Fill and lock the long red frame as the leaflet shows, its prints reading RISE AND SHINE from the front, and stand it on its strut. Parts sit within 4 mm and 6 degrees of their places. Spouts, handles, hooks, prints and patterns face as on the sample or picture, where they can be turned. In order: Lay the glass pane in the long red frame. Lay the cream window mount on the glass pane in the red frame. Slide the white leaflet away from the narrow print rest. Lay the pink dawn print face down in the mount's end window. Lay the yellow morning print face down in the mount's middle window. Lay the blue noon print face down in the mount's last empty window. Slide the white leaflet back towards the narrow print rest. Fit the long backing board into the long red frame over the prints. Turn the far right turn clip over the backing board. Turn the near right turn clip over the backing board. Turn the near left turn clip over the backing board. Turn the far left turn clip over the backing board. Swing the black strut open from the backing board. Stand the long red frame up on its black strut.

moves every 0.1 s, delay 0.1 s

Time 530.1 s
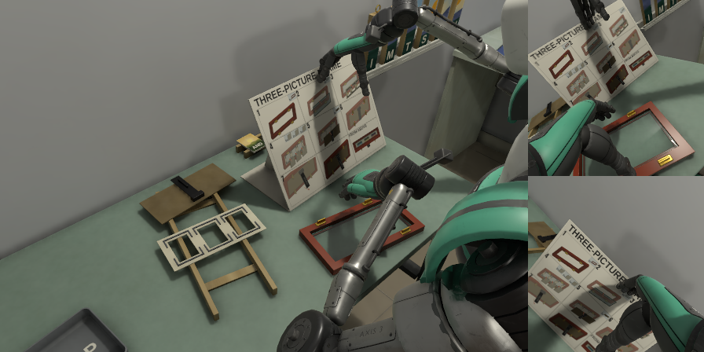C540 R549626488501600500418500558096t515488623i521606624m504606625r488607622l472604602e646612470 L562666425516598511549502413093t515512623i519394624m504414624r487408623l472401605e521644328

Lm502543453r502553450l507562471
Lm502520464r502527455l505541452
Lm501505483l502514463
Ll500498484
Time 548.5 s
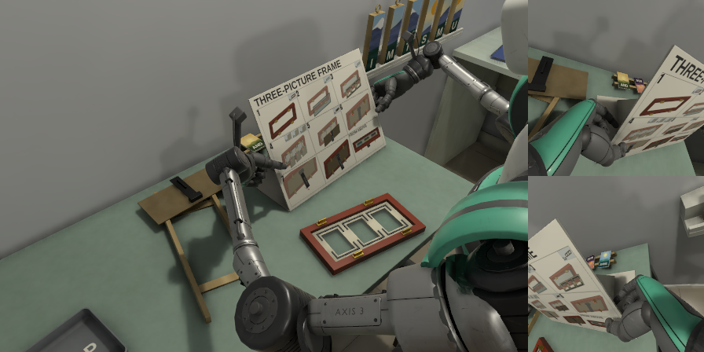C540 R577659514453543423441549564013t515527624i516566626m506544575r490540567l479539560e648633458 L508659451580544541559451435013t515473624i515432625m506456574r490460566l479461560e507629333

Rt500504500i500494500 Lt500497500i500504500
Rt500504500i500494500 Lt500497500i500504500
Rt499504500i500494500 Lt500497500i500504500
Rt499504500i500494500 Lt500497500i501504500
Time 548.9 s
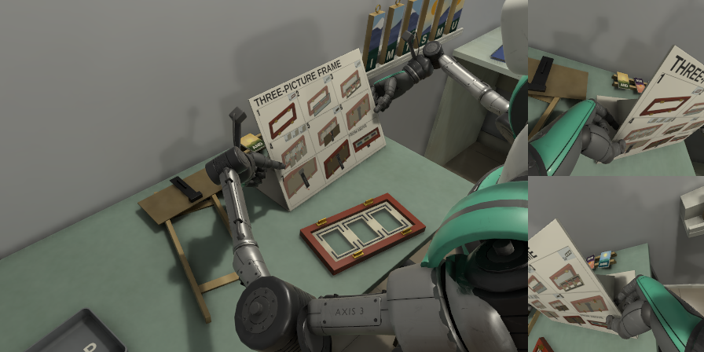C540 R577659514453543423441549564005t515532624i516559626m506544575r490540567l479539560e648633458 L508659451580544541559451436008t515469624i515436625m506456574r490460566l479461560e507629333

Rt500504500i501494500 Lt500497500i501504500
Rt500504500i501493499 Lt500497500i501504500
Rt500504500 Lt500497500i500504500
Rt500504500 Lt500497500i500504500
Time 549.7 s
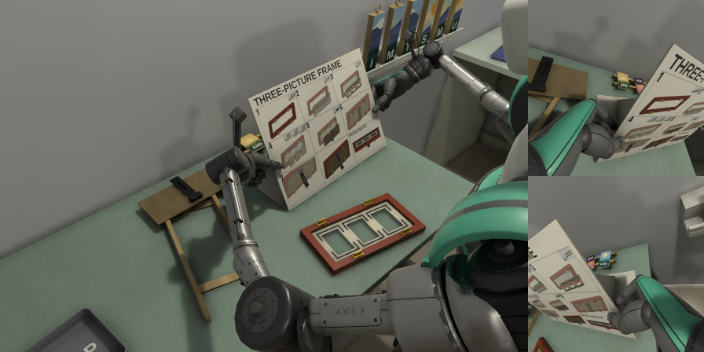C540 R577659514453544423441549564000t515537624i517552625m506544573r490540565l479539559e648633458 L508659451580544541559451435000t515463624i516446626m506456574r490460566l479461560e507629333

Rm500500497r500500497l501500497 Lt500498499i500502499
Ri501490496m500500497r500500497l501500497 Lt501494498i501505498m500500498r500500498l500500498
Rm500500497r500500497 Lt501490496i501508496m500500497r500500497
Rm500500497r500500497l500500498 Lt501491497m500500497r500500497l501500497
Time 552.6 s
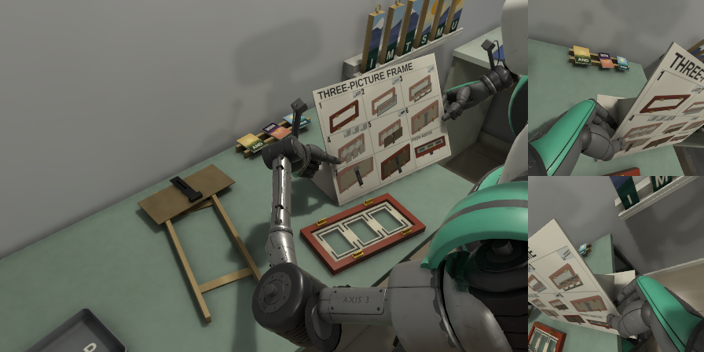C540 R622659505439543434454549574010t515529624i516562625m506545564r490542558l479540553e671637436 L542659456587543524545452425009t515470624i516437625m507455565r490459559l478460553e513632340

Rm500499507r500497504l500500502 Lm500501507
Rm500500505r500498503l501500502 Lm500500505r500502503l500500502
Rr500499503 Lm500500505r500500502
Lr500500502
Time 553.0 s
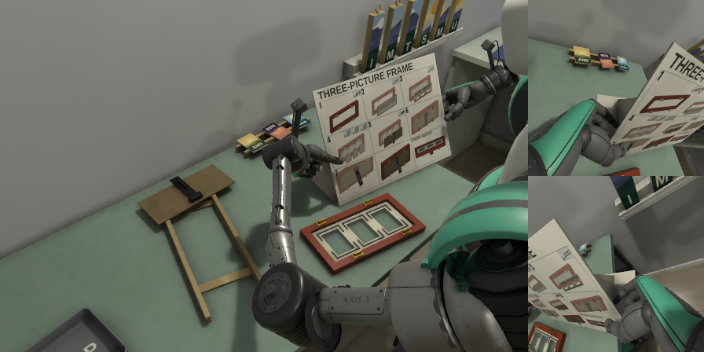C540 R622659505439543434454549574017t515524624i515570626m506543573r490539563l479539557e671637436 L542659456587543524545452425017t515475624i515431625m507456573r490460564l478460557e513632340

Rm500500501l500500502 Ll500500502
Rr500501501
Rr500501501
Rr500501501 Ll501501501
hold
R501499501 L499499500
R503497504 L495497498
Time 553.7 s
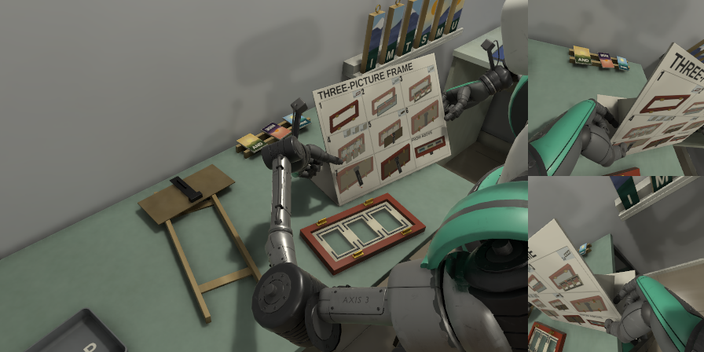C540 R622659505439543434454549574017t515524624i515570626m506543574r490540566l479539559e671637436 L542659456587543524545452425017t515476624i515431625m507456574r490460566l479461560e513632340

R507494507 L490495497
R512490512501500500500 L483492494500500501500
R515484516502499500500t500498500i500502500 L476489491500501502500t500504500i500496500
R513472514506498501500t500492500i500508500 L469486486500503505500t500509500i500491500
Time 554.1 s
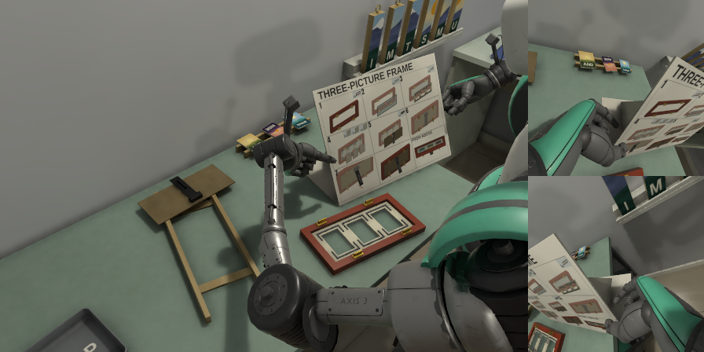C540 R627655510439544434454548575018t515524624i515570626m506543574r490540566l479539559e672633441 L535655454586545524546453425018t515476624i515430625m507456574r490460566l479461560e510630338

R509461510512496502500t500487500i500513500 L464486481500505508500t500514500i500486500e484485487
R504450504517494502500t500485500i500515500 L460486475501507512500t500513500i500488500e483483484
R501443499520493503500t500489500 L457486471501508516500e484483481
R498442497521493503500 L456486469501509517500e485483480
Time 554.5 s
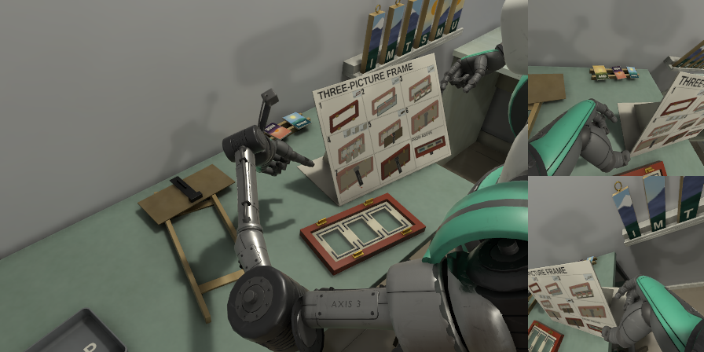C540 R629634513443557441446528580041t515509625i515586626m506543574r490540566l479539559e673629443 L517650444579559517546462420040t515491624i515416625m507456574r490460566l479461560e503623331

R493446497520493503500 L457488468501510517500e486483481
R480457495519493503500 L456488469501510517500
R467469492517493503500 L456487469501510517500
R455481490515494503500 L457487469501509517500
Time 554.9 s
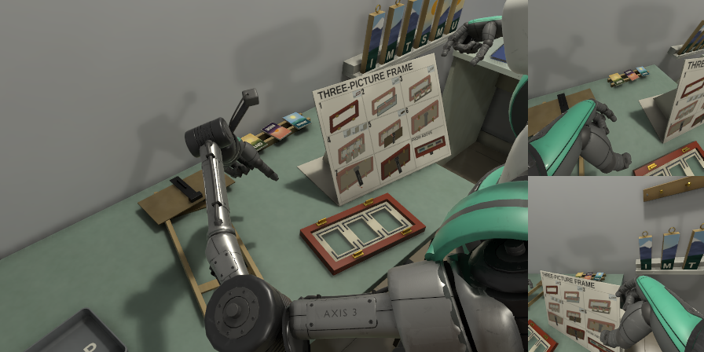C540 R621616511446570454437502577044t515506624i515587626m506543574r490540566l479539559e672628446 L497645429563578508542475413041t515492624i515415625m507456574r490460566l479461560e498616323

R446488488515495503500e494507500 L457487469501509517500
R443492487514495503500 L457488468501510517500
R443492487514495503500 L457488468500510518500
R443492488514495503500 L457488469500509518500
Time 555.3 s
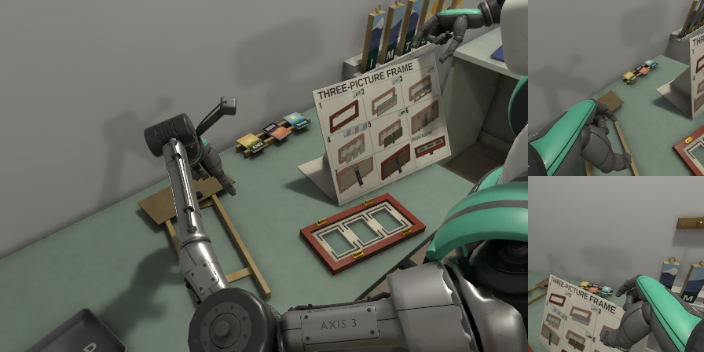C540 R597612507447578466431483570044t515506624i515587626m506543574r490540566l479539559e669631447 L477640415541591502535486407041t515492624i515415625m507456574r490460566l479461560e495611315

R442492488514495503500 L457488468501509517500e496486481
R442492487514495503500 L457488468501509517500
R443492487514496503500 L457488468501509517500
R443492487514496503500 L458489468501510517500
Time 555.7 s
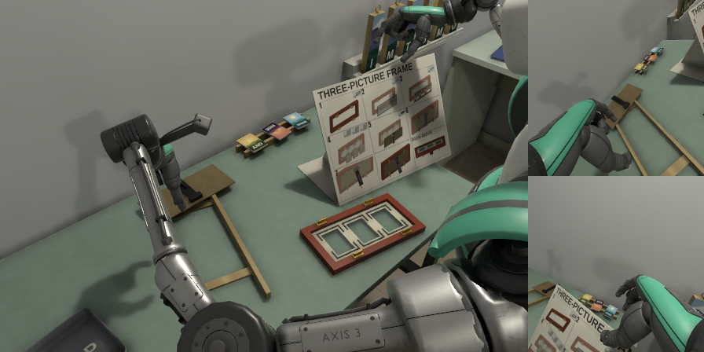C540 R572609502447582479426467559044t515506624i515587626m506543574r490540566l479539559e665628452 L457635401516599500524496403041t515492624i515415625m507456574r490460566l479461560e494606307

R442492487515495503500 L458490468501510517500
R442493488515495503500 L458489469501509517500
R442493488514495503500e488472524 L461490471501508516500
R444493488514496503500e484470524 L470492477501506513500
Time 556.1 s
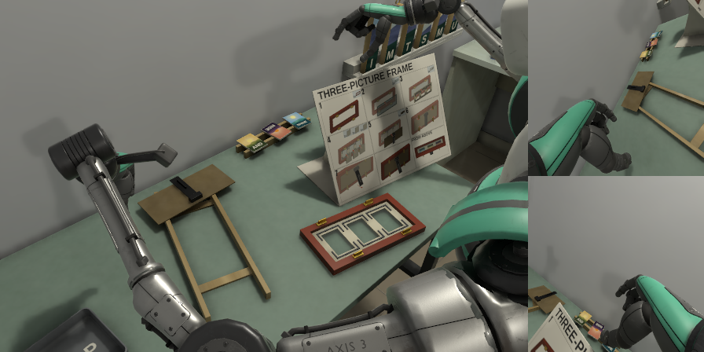C540 R546605496445583492423453543044t515506624i515587626m506543574r490540566l479539559e660618462 L437631388491600501511502401041t515492624i515415625m507456574r490460566l479461560e494603301

R448493489513496503500e476479521 L480495484500504509500
R459495491510497503500e474494514 L491498493500503504500
R472497495507498502500 L497499498500501501500
R486499498504499501500
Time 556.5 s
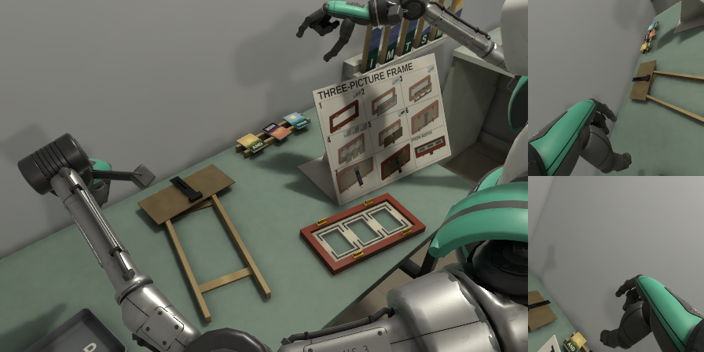C540 R528603493443582502422446532044t515506624i515587626m506543574r490540566l479539559e649614469 L432630384483599502506503400041t515492624i515415625m507456574r490460566l479461560e494603299

hold
L501499500
hold
hold
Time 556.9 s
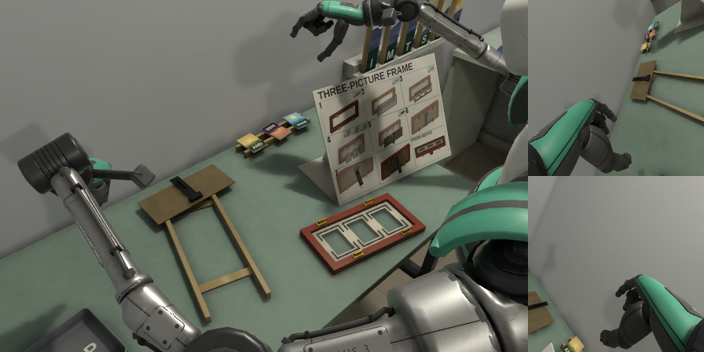C540 R527603493443582503423445531044t515506624i515587626m506543574r490540566l479539559e648614469 L432630384483598502506503400041t515492624i515415625m507456574r490460566l479461560e494603300

B500500494
B499500484
B499499472
B498499462
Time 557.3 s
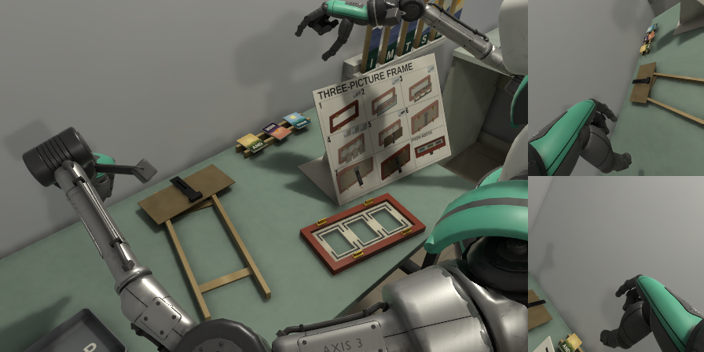C540 R534603496443582506424445534044t515506624i515587626m506543574r490540566l479539559e654614467 L433630391483599503502503400041t515492624i515415625m507456574r490460566l479461560e492603305

B498499452
B497499443
B497498436
B497498430
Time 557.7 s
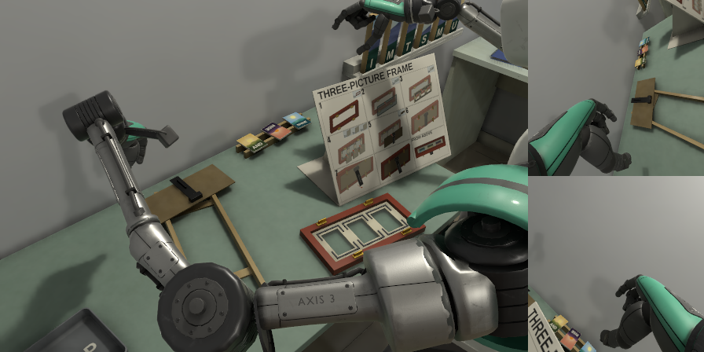C540 R560603506445582515431445546044t515506624i515587626m506543574r490540566l479539559e674614457 L444630419484599505485503401041t515492624i515415625m507456574r490460566l479461560e487603324

B497499426
B497499423
B497498422
B496498423
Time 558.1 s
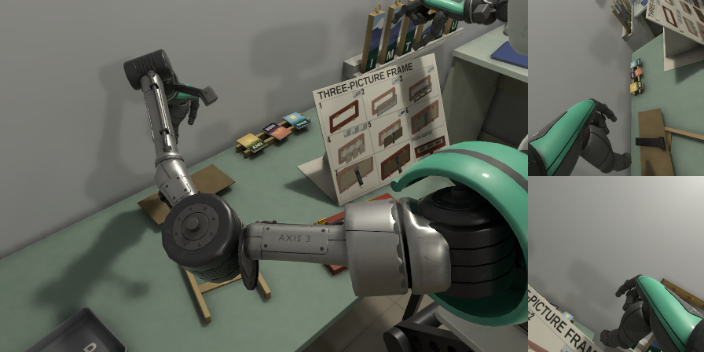C540 R598603512450582528443445561044t515506624i515587626m506543574r490540566l479539559e697614438 L465630454485599509462503407041t515492624i515415625m507456574r490460566l479461560e485603352

B496498426
B497499430
B497499437
L499500500 B497499444
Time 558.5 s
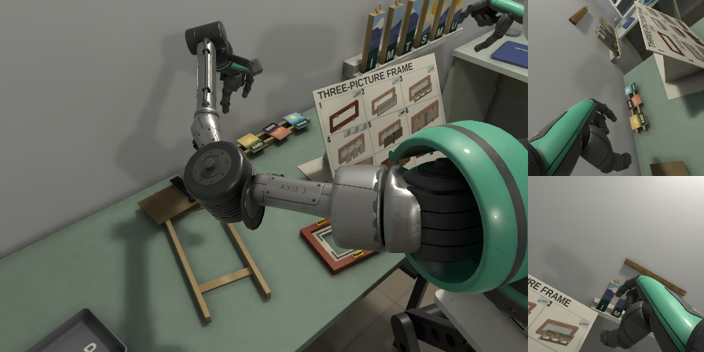C540 R634603509457582538458445572044t515506624i515587626m506543574r490540566l479539559e714614416 L491630481487599512443502418041t515492624i515415625m507456574r490460566l479461560e488603377

B498499453
B499499463
B499499474
B499499484
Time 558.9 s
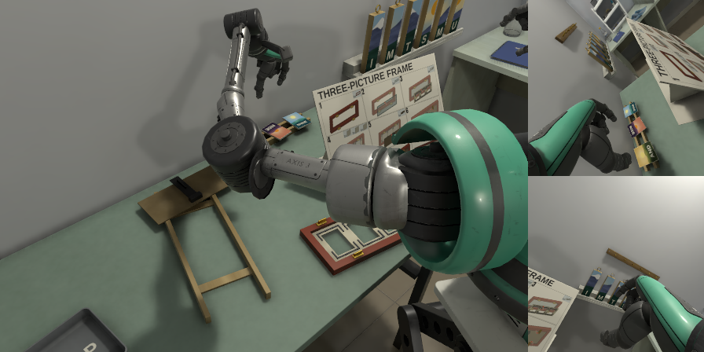C540 R653603504461582543467445576044t515506624i515587626m506543574r490540566l479539559e722614402 L508630494489599513434502425041t515492624i515415625m507456574r490460566l479461560e493602390

hold
hold
hold
hold
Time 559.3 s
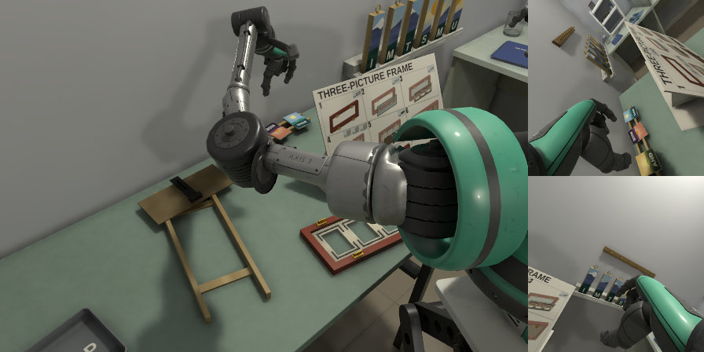C540 R654603503462582543467445577044t515506624i515587626m506543574r490540566l479539559e723614401 L509630495489599513433503425041t515492624i515415625m507456574r490460566l479461560e494603391

hold
hold
R500501500 L500501500
R500506500e500507501 L500507500e502512502
R500515501e500515502 L500515500e503525504
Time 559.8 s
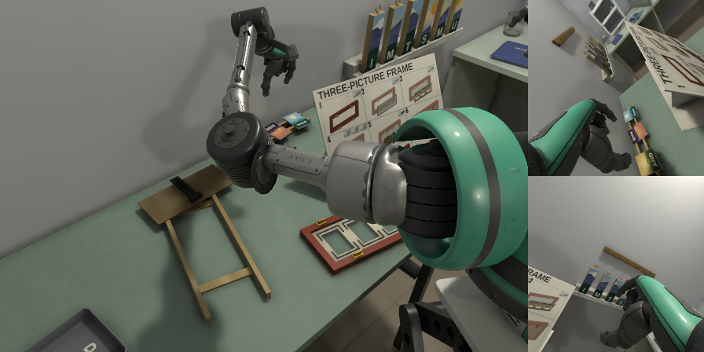C540 R655604503462582543467445577044t515506624i515587626m506543574r490540566l479539559e723615401 L510631495489598514433503425041t515492624i515415625m507456574r490460566l479461560e494604391

R500523501499500500500e500522502 L500523501499500500500e502532505
R500526501e501524501 L500526502e501534504
R500526501e501525501 L500527500e500534503
R500522500e501523502 L500522499e499530503
